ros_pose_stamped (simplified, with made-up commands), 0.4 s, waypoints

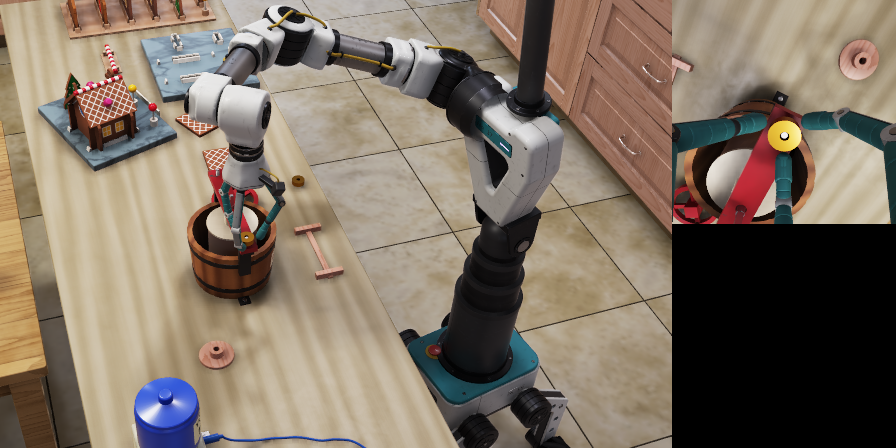R 626 -51 195, 0 0 -100, 97 -24 0, 36, tips 0 -24 199, 21 12 199, -22 12 200. Base. Camera 1202 1118 1435, -41 -61 -68, -86 50 6
pose: {position: {x: 0.6256, y: -0.0510, z: 0.1946}, orientation: {x: 0.786, y: 0.618, z: 0.000, w: 0.000}}
gripper: {position: 0.0359}
thumb: {thumb_x: 0.0000, thumb_y: -0.0242, thumb_z: 0.1991}
index: {index_x: 0.0210, index_y: 0.0122, index_z: 0.1993}
middle: {middle_x: -0.0215, middle_y: 0.0119, middle_z: 0.1998}
base: {forward: 0.0000, left: 0.0000, turn_left: 0.000}

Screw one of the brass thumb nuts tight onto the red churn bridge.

pose: {position: {x: 0.6252, y: -0.0508, z: 0.1948}, orientation: {x: 0.497, y: 0.867, z: 0.001, w: -0.001}}
gripper: {position: 0.0207}
thumb: {thumb_x: 0.0000, thumb_y: -0.0162, thumb_z: 0.1991}
index: {index_x: 0.0150, index_y: 0.0082, index_z: 0.1992}
middle: {middle_x: -0.0165, middle_y: 0.0089, middle_z: 0.1988}
base: {forward: 0.0000, left: 0.0007, turn_left: 0.000}
